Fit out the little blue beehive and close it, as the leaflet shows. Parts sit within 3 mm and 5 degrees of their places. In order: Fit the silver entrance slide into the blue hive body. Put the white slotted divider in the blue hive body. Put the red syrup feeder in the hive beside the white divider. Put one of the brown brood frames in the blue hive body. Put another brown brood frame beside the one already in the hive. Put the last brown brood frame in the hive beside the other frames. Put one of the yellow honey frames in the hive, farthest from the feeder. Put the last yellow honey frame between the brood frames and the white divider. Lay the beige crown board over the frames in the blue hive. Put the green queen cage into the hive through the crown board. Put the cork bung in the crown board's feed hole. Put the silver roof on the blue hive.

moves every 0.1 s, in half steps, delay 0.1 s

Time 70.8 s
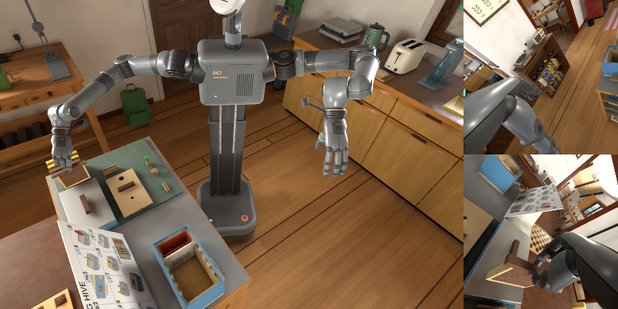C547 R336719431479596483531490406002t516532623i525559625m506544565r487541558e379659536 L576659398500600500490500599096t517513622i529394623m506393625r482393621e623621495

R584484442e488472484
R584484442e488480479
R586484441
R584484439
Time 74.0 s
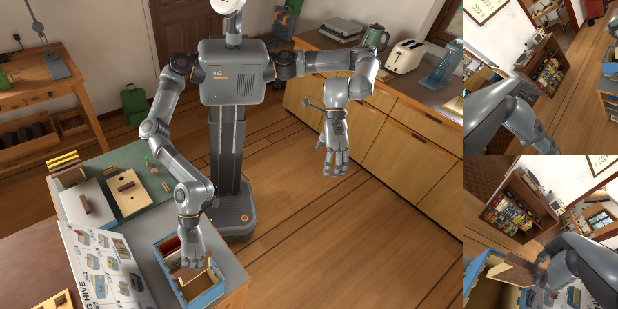C547 R472708331480596482531489405003t517532623i525559625m506545563r486543556e428672440 L576659397500600500490500599096t517513622i529394623m506393625r482393621e623621495

R498500501
hold
R500504500500502500500
R500512500500502503500
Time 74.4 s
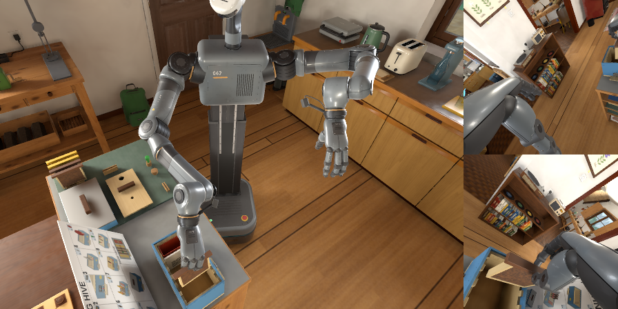C547 R472709331480596482531489405003t517532623i525559625m506545563r486543556e428673440 L576659398500600500490500599096t517513622i529394623m506393625r482393621e623621495

R500526500498502501500
R500546500496502498500
R500560500492500496500
R500566500491500495500
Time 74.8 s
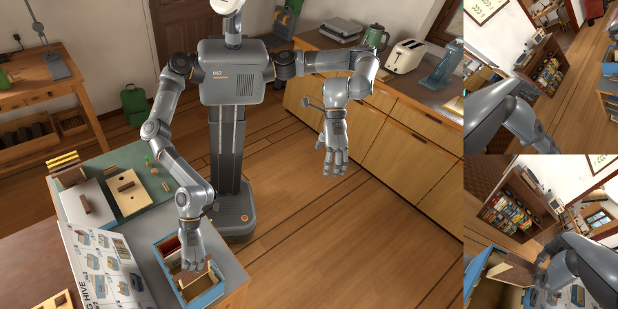C547 R472716331480596480529487405003t517532623i525559625m506545563r486543556e429677442 L576659398500600500490500599096t517513622i529394623m506393625r482393621e623621495

R498562501491500495500e498524514
R498550501492500496500
R498536501495500497500
R498526501496500495500
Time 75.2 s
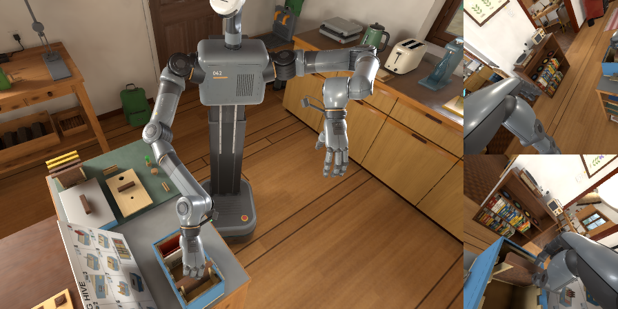C547 R472729331483595474529480406003t517532623i525559625m506545563r486543556e430681445 L576659397500600500490500599096t517513622i529394623m506393625r482393621e623621495

R500514500
R500504500
hold
hold
